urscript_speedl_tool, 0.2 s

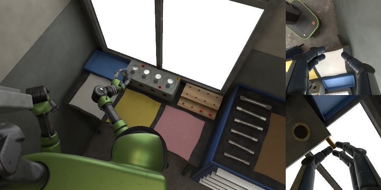R -187 1107 696, 28 20 94, -78 -52 35, 0, tips 0 -9 145, 12 13 147, -12 3 145. L -562 1034 462, 0 100 0, -69 0 72, 40, tips 0 29 146, 12 -28 147, -12 -28 147. Base. Camera 1247, -6 90 44, 100 7 0

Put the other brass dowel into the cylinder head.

speedl(in_tool([0.007, -0.005, 0.001, 0.00, 0.00, 0.00]), a=5) # right
rq_move(255) # right
set_thumb([0.000, 0.000, 0.000]) # right
set_index([0.000, 0.000, 0.000]) # right
set_middle([0.000, 0.000, 0.000]) # right
speedl(in_tool([0.000, 0.000, 0.000, 0.00, 0.00, 0.00]), a=5) # left
rq_move(174) # left
set_thumb([0.000, 0.000, 0.000]) # left
set_index([0.000, 0.000, 0.000]) # left
set_middle([0.000, 0.000, 0.000]) # left
set_base([0.000, 0.000, 0.00])
